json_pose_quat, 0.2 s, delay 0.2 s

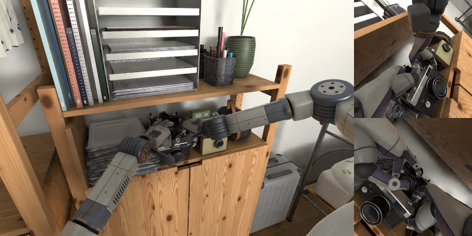R 704 -8 63, 40 -1 -92, 89 25 38, 47, tips 15 16 124, 24 78 125, 6 78 125, -10 40 66, -22 39 59. L 676 99 80, 50 -27 -82, -55 64 -54, 6, tips 60 -84 79, 22 -71 129, 4 -139 114, -17 -140 103, -39 -126 82. Base. Camera 50 266 520, 85 -29 -45, -33 -94 0
{"right": {"position": [0.704, -0.008, 0.063], "rotation": [0.163, 0.599, 0.775, 0.121], "gripper": 0.047, "thumb": [0.015, 0.016, 0.124], "index": [0.024, 0.078, 0.125], "middle": [0.006, 0.078, 0.125], "ring": [-0.010, 0.040, 0.066], "little": [-0.022, 0.039, 0.059]}, "left": {"position": [0.676, 0.099, 0.080], "rotation": [0.192, -0.359, 0.884, -0.230], "gripper": 0.006, "thumb": [0.060, -0.084, 0.079], "index": [0.022, -0.071, 0.129], "middle": [0.004, -0.139, 0.114], "ring": [-0.017, -0.140, 0.103], "little": [-0.039, -0.126, 0.082]}, "base": [0.000, 0.000, 0.000]}

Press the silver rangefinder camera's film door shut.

{"right": {"position": [0.696, -0.010, 0.055], "rotation": [0.151, 0.570, 0.802, 0.095], "gripper": 0.046, "middle": [0.007, 0.077, 0.125], "little": [-0.021, 0.039, 0.059]}, "left": {"position": [0.676, 0.098, 0.075], "rotation": [0.190, -0.359, 0.886, -0.225], "index": [0.022, -0.074, 0.129]}}
